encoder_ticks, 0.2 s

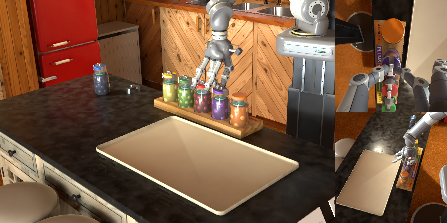R joints 42 20 9 131 -15 34 -24, 387 -219 180, 0 0 -100, 97 -22 0, 10, tips 0 -18 176, 30 116 165, 0 15 177, -30 119 162. Torso joints 922. Base. Camera 1980 683 816, -75 -55 -38, -57 82 -5
2528,2272,2151,3540,1881,2440,1770,10,0,-18,176,30,116,165,0,15,177,-30,119,162,922,0,0,2048

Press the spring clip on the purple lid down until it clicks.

2530,2261,2153,3538,1881,2453,1763,7,0,-17,175,30,120,161,0,13,177,-30,116,164,922,0,0,2048
